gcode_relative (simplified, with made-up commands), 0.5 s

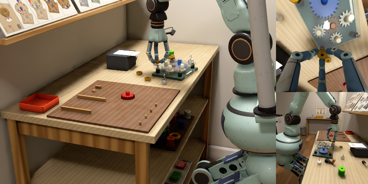R 372 -199 77, 0 -1 -100, -42 91 -1, 24, tips 0 -19 146, 18 10 146, -17 10 146. Base. Camera -100 1387 554, 32 -88 -36, -94 -33 -1

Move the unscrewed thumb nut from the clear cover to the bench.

G91 G1 X25.6 Y37.5 Z8.5 A-0.1 B-0.1 C-45.3 S9.3
